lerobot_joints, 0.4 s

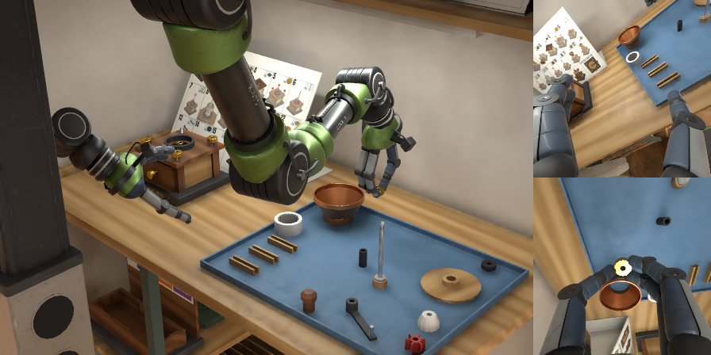R joints -14 22 78 -12 -65 -161, 645 -95 129, -6 0 -100, -100 6 6, 15, tips 0 -17 145, 12 17 147, -12 13 146. L joints -11 -53 135 37 -51 23, 307 135 184, 88 -10 -46, -37 -76 -54, 126, tips 0 75 145, 12 -74 147, -12 -74 147. Torso joints 783. Base. Camera -569 -989 880, 64 64 -44, 70 -72 -3
{"right_j1.pos": -14.5, "right_j2.pos": 22.5, "right_j3.pos": 77.7, "right_j4.pos": -11.9, "right_j5.pos": -65.2, "right_j6.pos": -160.9, "right_grip.pos": 12, "right_thumb_x.pos": 0.0, "right_thumb_y.pos": -16.9, "right_thumb_z.pos": 145.4, "right_index_x.pos": 11.5, "right_index_y.pos": 16.6, "right_index_z.pos": 147.1, "right_middle_x.pos": -11.5, "right_middle_y.pos": 13.4, "right_middle_z.pos": 146.1, "left_j1.pos": -11.0, "left_j2.pos": -53.3, "left_j3.pos": 135.1, "left_j4.pos": 37.2, "left_j5.pos": -50.6, "left_j6.pos": 23.4, "left_grip.pos": 100, "left_thumb_x.pos": 0.0, "left_thumb_y.pos": 75.2, "left_thumb_z.pos": 145.4, "left_index_x.pos": 11.5, "left_index_y.pos": -74.0, "left_index_z.pos": 146.6, "left_middle_x.pos": -11.5, "left_middle_y.pos": -74.0, "left_middle_z.pos": 146.6, "t1.pos": 783.3, "forward.pos": 0.0, "left.pos": 0.0, "turn_left.pos": 0.0}

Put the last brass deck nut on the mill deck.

{"right_j1.pos": -15.0, "right_j2.pos": 22.7, "right_j3.pos": 77.4, "right_j4.pos": -12.4, "right_j5.pos": -65.5, "right_j6.pos": -160.3, "right_grip.pos": 0, "right_thumb_x.pos": 0.0, "right_thumb_y.pos": -7.9, "right_thumb_z.pos": 142.4, "right_index_x.pos": 11.5, "right_index_y.pos": 6.6, "right_index_z.pos": 144.1, "right_middle_x.pos": -11.5, "right_middle_y.pos": 9.3, "right_middle_z.pos": 144.5, "left_j1.pos": -7.5, "left_j2.pos": -53.4, "left_j3.pos": 135.0, "left_j4.pos": 39.2, "left_j5.pos": -52.5, "left_j6.pos": 19.7, "left_grip.pos": 100, "left_thumb_x.pos": 0.0, "left_thumb_y.pos": 75.2, "left_thumb_z.pos": 145.4, "left_index_x.pos": 11.5, "left_index_y.pos": -74.1, "left_index_z.pos": 146.5, "left_middle_x.pos": -11.5, "left_middle_y.pos": -74.1, "left_middle_z.pos": 146.5, "t1.pos": 783.3, "forward.pos": 0.0, "left.pos": 30.8, "turn_left.pos": 0.0}
